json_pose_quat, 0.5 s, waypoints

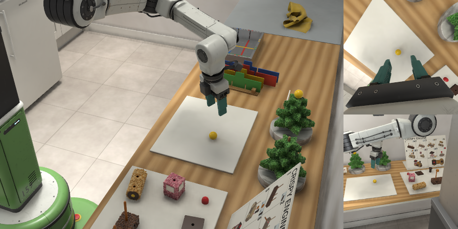R 701 209 161, 11 14 -98, 80 -60 0, 53. Base. Camera 972 -904 971, -29 75 -60, 93 36 0
{"arm": {"position": [0.701, 0.209, 0.161], "rotation": [0.039, -0.892, -0.443, -0.079], "gripper": 0.053}, "base": [0.000, 0.000, 0.000]}

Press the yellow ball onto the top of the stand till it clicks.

{"arm": {"position": [0.685, 0.216, 0.085], "rotation": [0.039, -0.894, -0.440, -0.079]}}
